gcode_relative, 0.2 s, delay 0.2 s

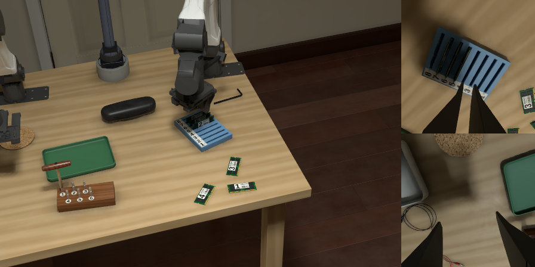R 399 -295 121, -7 0 -100, -1 100 1, 75. L 347 234 87, -4 -2 -100, 79 61 -4, 14. Camera 1752 36 1183, -76 10 -64, 16 99 -4

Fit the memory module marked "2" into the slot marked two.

T2 G91 G1 X-2.1 Y-4.2 Z-5.1 A-0.1 B-0.5 C-4.3 S13.9
